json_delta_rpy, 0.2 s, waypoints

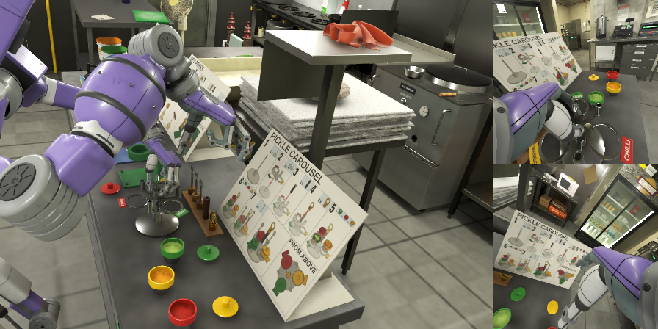R 541 -196 363, 0 0 -100, 100 0 0, 96, tips 15 -12 123, 23 106 124, 6 106 125, -10 40 66. L 435 48 112, -20 -39 -90, -85 53 -4, 16, tips 15 -32 123, 23 -62 125, 6 -63 124, -10 -42 56. Base. Camera 454 -907 748, 19 85 -49, 98 -16 11

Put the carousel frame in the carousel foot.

{"right": {"position": {"x": -0.3, "y": 0.0, "z": 0.1}, "thumb": {"thumb_x": -0.1, "thumb_y": 0.3, "thumb_z": 0.1}, "index": {"index_x": -0.6, "index_y": 0.1, "index_z": 0.0}, "middle": {"middle_x": -0.7, "middle_y": 0.0, "middle_z": 0.0}, "ring": {"ring_x": -0.1, "ring_y": -0.1, "ring_z": 0.1}}, "left": {"position": {"x": 0.0, "y": 0.0, "z": -22.0}, "rotation": {"roll": 0.0, "pitch": -0.1, "yaw": 0.1}, "grip": 0.01, "thumb": {"thumb_x": 2.2, "thumb_y": -18.0, "thumb_z": -6.1}, "index": {"index_x": -1.3, "index_y": 9.3, "index_z": -3.0}, "middle": {"middle_x": -0.3, "middle_y": 8.4, "middle_z": -3.4}, "ring": {"ring_x": 0.0, "ring_y": 0.0, "ring_z": -0.1}}, "base": {"forward": -0.1, "left": -0.2, "turn_left": 0.0}}
